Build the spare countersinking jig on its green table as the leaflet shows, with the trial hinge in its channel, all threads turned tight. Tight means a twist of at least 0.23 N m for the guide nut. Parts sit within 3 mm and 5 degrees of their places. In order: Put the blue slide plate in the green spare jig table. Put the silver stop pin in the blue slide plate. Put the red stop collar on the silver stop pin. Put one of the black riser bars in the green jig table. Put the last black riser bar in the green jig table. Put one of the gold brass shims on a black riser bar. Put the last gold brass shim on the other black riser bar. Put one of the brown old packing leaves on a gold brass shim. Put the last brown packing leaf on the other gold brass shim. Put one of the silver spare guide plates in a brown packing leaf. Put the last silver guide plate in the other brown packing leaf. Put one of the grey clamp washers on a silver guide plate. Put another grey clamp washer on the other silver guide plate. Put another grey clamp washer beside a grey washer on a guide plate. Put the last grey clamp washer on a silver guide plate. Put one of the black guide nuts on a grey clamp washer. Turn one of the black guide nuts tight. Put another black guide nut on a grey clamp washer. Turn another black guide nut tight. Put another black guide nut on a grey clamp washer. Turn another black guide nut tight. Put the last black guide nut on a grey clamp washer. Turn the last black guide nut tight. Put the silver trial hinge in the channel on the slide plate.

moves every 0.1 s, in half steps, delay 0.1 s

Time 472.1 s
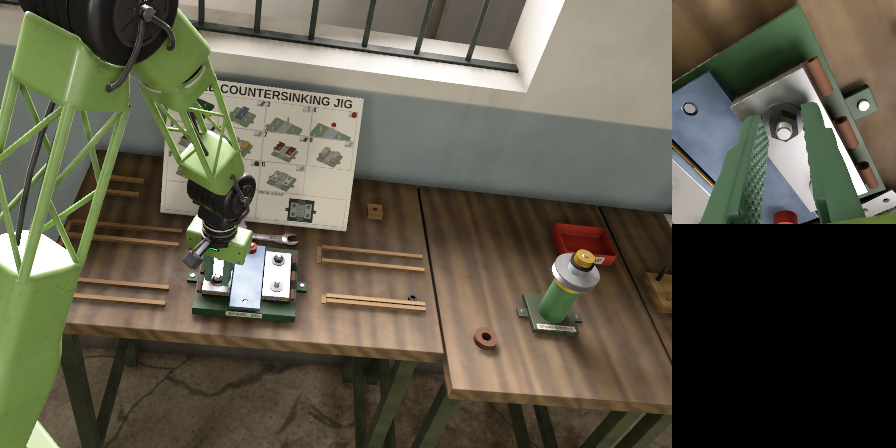C543 R476743456500600500402500518025e447578411

R500500500500418500500
R500500500500418500500
R500500500500418500500
R500500500500418500500
R500500500500416500500
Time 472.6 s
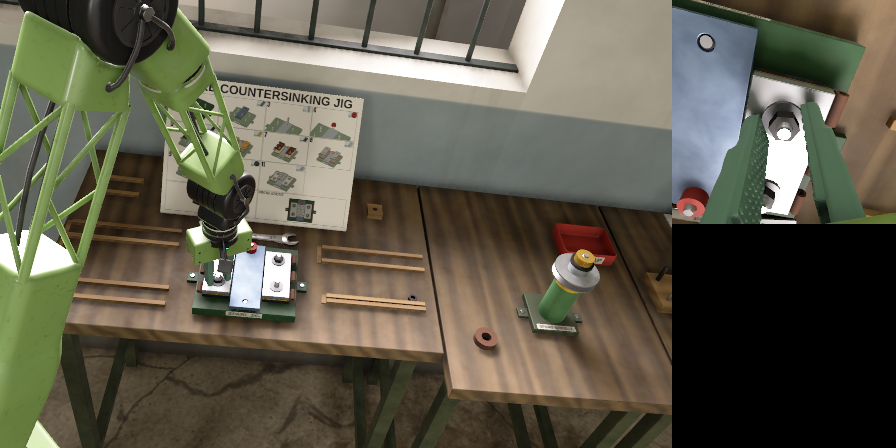C543 R476743456500600500416500445025e447578411

R500500500500416500500
R500500500500418500500
R500500500500418500500
R500500500500418500500
R500500500500418500500
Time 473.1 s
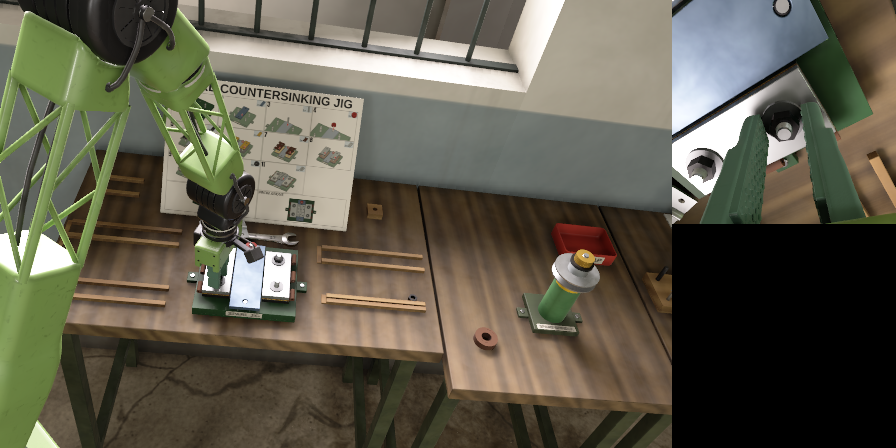C543 R476743456500600500478500402025e447578411

R500500500500418500500
R500500500500418500500
R500500500500418500500
R500500500500418500500
R500498500500416500500
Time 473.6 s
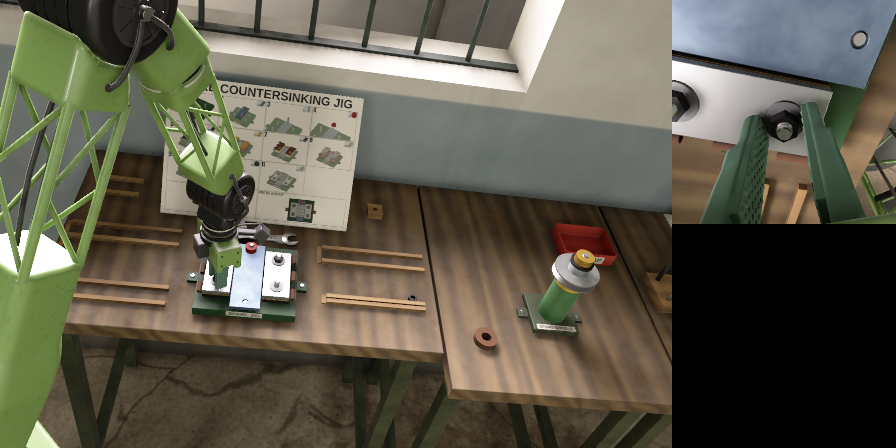C543 R476743456500600500552500414025e447578411

R500498500500416500500
R500500500500418500500
R500502500500418500500
R500500500500418500500
R500500500500418500500
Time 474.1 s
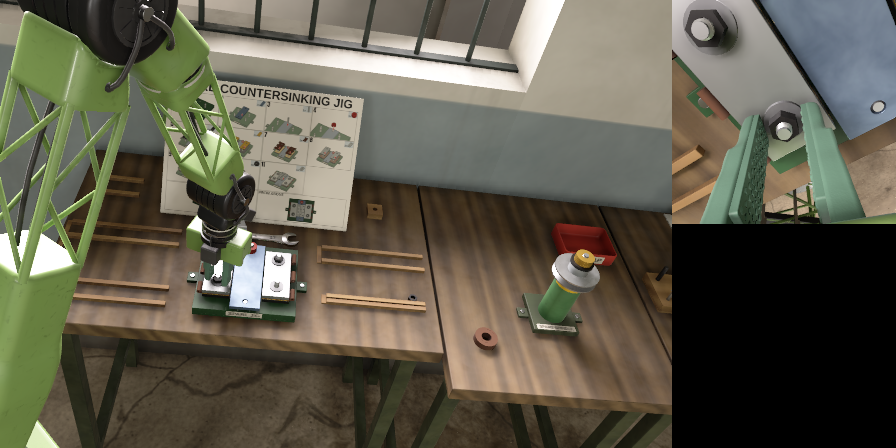C543 R476743456500600500597500475025e447577411

R500500500500418500500
R500500500500418500500
R500500500500418500500
R500500500500430498500
R500500500500460498500
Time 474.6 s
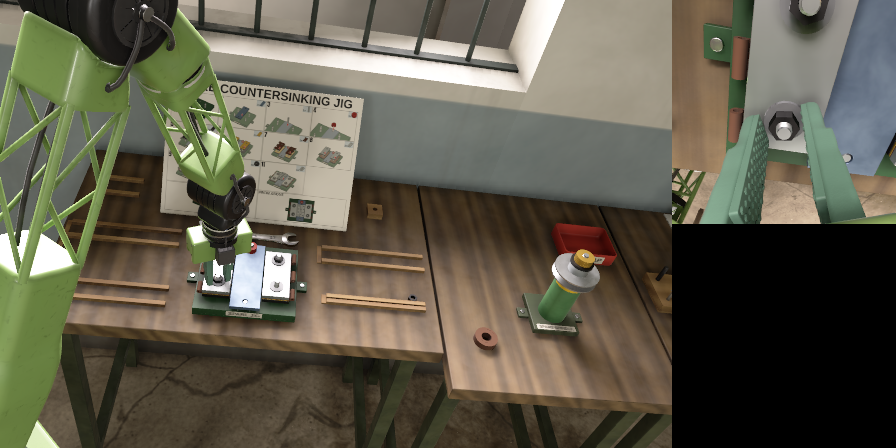C543 R476743456500600500587500549025e447577411

R500500500500488500500
hold
hold
R500498500500500500475
hold
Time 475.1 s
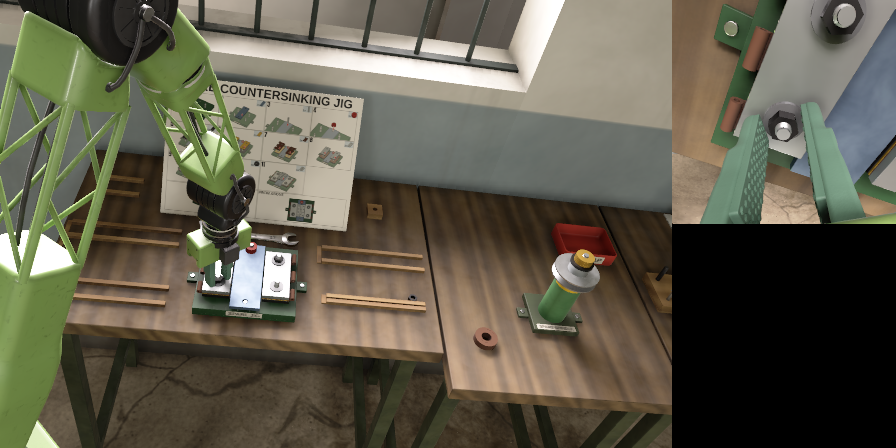C543 R476743456500600500578500563025e447578411

R500500500
hold
hold
hold
R500500500500514500500
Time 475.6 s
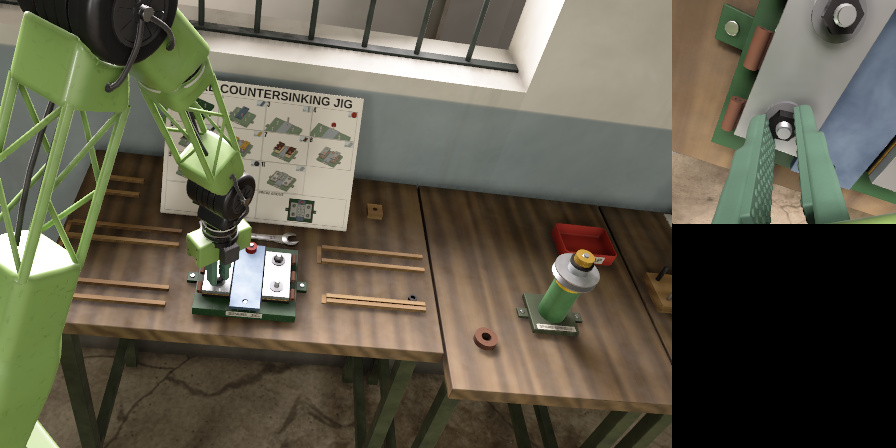C543 R476743456500600500578500563016e447577411

R500500500500544500500
R500500500500570500500
R500500500500582500500
R500500500500584500500
R500500500500584500500
